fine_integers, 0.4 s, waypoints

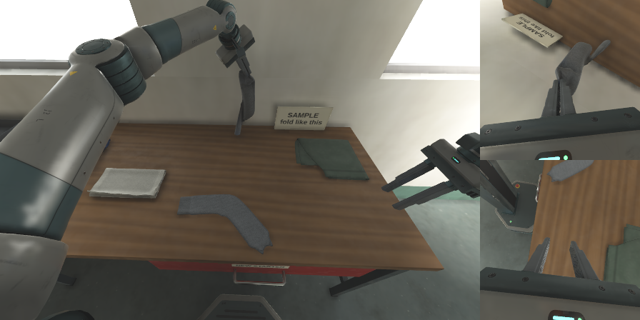R 420 -417 1020, 0 42 -91, 100 0 0, 46. L 915 -1 1168, 56 -30 -77, -35 75 -56, 3. Base. Head 2 46. Camera 136 0 1448, 69 3 -72, 4 -100 0
41982,-41675,102021,-19847,-19762,-4358,4621,91519,-99,116781,-7063,24682,-6484,297,0,0,0,352,8029

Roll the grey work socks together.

41982,-41698,102012,-19846,-19760,-4364,4621,89152,-4152,113205,-7473,24905,-6620,0,-5,18,0,382,8036
